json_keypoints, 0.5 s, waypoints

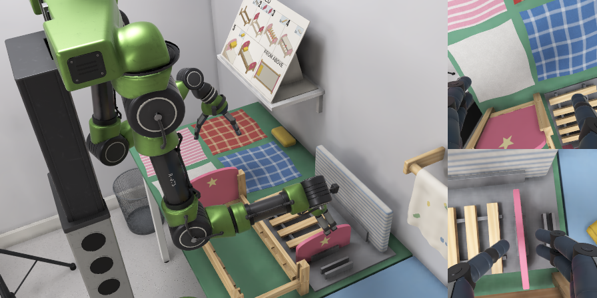R 529 -212 142, 34 -4 -94, -1 -100 4, 33, tips 0 -26 145, 12 25 147, -12 25 147. L 394 260 235, 0 0 -100, 90 -43 0, 126, tips 0 75 145, 12 -74 147, -12 -74 147. Base. Camera -115 -1121 1292, 28 74 -61, 91 -41 -8
{"right": {"points": [488.7, -207.7, 255.0, 529.6, -185.8, 141.2, 529.0, -239.2, 143.2], "thumb": [0.0, -25.8, 145.3], "index": [11.5, 24.9, 146.7], "middle": [-11.5, 24.7, 146.7]}, "left": {"points": [394.8, 260.2, 354.6, 460.3, 229.1, 234.4, 328.2, 291.4, 234.9], "thumb": [0.0, 75.2, 145.4], "index": [11.5, -74.1, 146.5], "middle": [-11.5, -74.1, 146.5]}, "base": [0.0, 0.0, 0.000]}

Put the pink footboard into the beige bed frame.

{"right": {"points": [489.1, -207.1, 219.4, 530.0, -192.7, 105.8, 529.5, -231.2, 107.3], "thumb": [0.0, -17.2, 144.2], "index": [11.5, 16.9, 145.6], "middle": [-11.5, 16.7, 145.6]}, "left": {"points": [395.0, 260.4, 354.5, 460.6, 229.2, 234.3, 328.5, 291.6, 234.8]}}
